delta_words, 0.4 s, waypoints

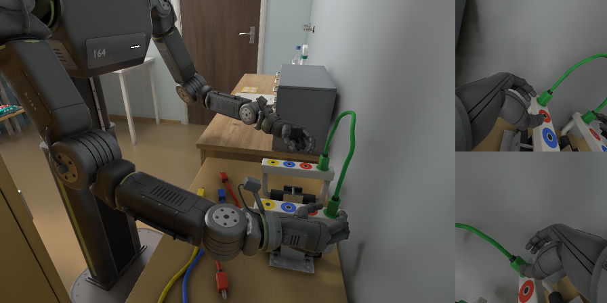R 187 329 363, 69 14 71, 72 0 -69, 28, tips 13 19 104, 20 59 105, 5 59 105, -8 34 55, -18 33 50. L 199 330 614, 11 30 -95, -99 1 -11, 33, tips 13 -17 104, 20 -62 105, 5 -62 105, -9 -34 55, -18 -33 49. Base. Camera 1246, 0 49 87, 100 0 0

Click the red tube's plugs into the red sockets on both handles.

R right 0t500500500i500500500m500500500r500500500l500500500 L left 103 down 11 away 58 tipaway 31 ccw 3 tipleft 2 open 1t500500500i500500500m500500500r500501501l500500501 B500500500
